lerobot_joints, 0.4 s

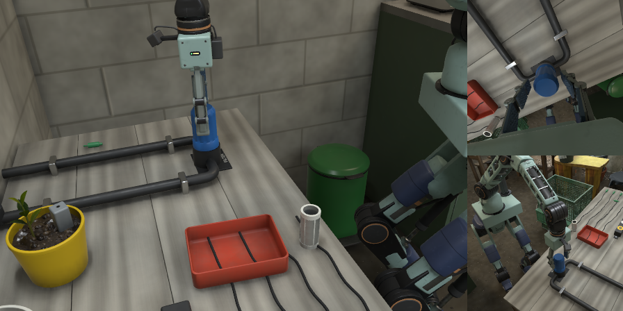R joints -24 44 -27 75 20 66 171, 615 85 114, -1 0 -100, 9 -100 0, 76. Torso joints 280. Base. Camera 499 890 497, 6 -86 -51, -100 -4 -5
{"j1.pos": -24.2, "j2.pos": 44.2, "j3.pos": -26.6, "j4.pos": 75.1, "j5.pos": 20.1, "j6.pos": 65.6, "j7.pos": 170.9, "grip.pos": 55, "t1.pos": 279.7, "forward.pos": 0.0, "left.pos": 0.0, "turn_left.pos": 0.0}

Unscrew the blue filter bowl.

{"j1.pos": -24.1, "j2.pos": 44.0, "j3.pos": -26.6, "j4.pos": 75.5, "j5.pos": 20.0, "j6.pos": 65.3, "j7.pos": 170.7, "grip.pos": 25, "t1.pos": 279.7, "forward.pos": 0.0, "left.pos": 0.0, "turn_left.pos": 0.0}
